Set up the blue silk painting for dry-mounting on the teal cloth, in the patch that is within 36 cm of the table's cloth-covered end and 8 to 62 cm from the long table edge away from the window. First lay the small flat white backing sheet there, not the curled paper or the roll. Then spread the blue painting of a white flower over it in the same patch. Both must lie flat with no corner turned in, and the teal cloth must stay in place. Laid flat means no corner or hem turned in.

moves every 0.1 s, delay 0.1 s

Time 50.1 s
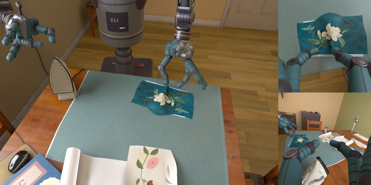C547 R392630453579508439441480422036t500466731i537661710m500531734r463661710e323523556 L549697455487586451409509540044t500537732i537336707m500465734r463336706e541513503

L502516502
L500513502e502516492
L500509501e502512495
Le500507497
hold
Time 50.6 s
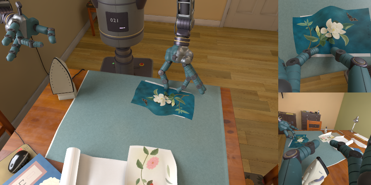C547 R392630453579508439441480422036t500466731i537661710m500531734r463661710e323523556 L550706455487586451409509540044t500537732i537336707m500465734r463336707e542521499

Lt500501501
hold
hold
L500493501
L500486502
L500473503499500500500
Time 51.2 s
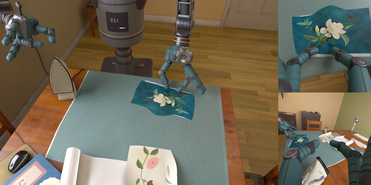C547 R392630453579508439441480422036t500466731i537661710m500531734r463661710e323524556 L550705455487586452409508540044t500537732i537336707m500465734r463336707e541521499

L500462505497499501500
L500450507493496503500
L499446510489494505500e513466526
L499449511488493506500
L500457510488493506500
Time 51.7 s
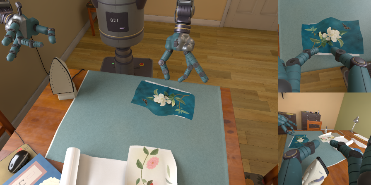C547 R392630453579508439441480421036t500466731i537661710m500531734r463661710e323524556 L549685458487582444407509535044t500538732i537336707m500465734r463336707e543505509

L500469507490495505500
L500480504493497504500
hold
L501496501
hold
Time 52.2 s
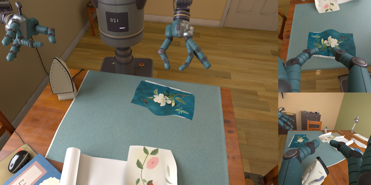C547 R392630453579508439441480422036t500466731i537661710m500531734r463661710e323524556 L549671460487572432404508526044t500538732i537336707m500465734r463336707e547498516

hold
hold
hold
hold
hold
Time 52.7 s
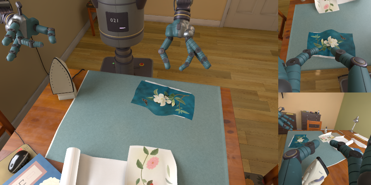C547 R392630453579508439441480422036t500466731i537661710m500531734r463661710e323524556 L549671460487572432404507526044t500538732i537336707m500465734r463336707e548498516

hold
hold
hold
hold
hold
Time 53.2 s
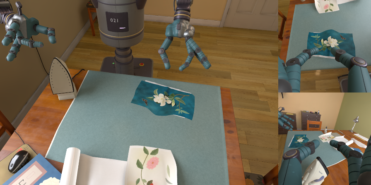C547 R392630453579508439441480422036t500466731i537661710m500531734r463661710e323524556 L549671460487572432404507526044t500538732i537336707m500465734r463336707e548498516

done
